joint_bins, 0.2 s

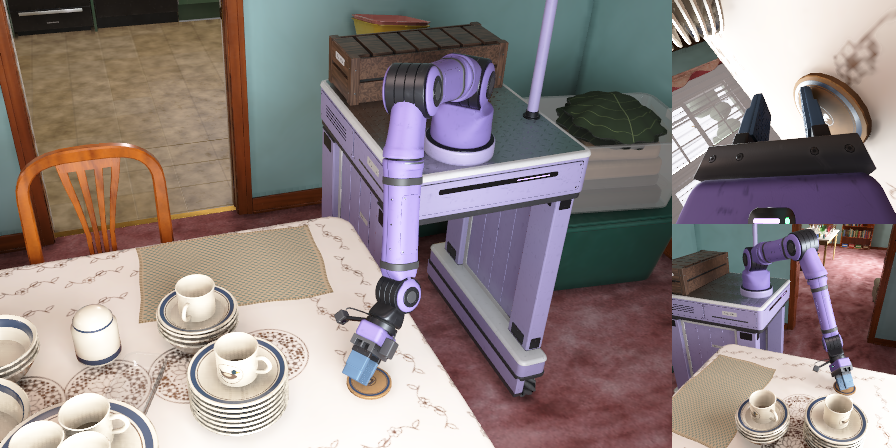R joints 44 67 9 92 29 -34 -112, 817 -572 38, 45 -63 -64, -36 52 -77, 39. Camera 1862 -991 1133, -79 28 -55, 32 95 2

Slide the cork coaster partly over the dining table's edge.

124 126 129 135 130 122 130 111
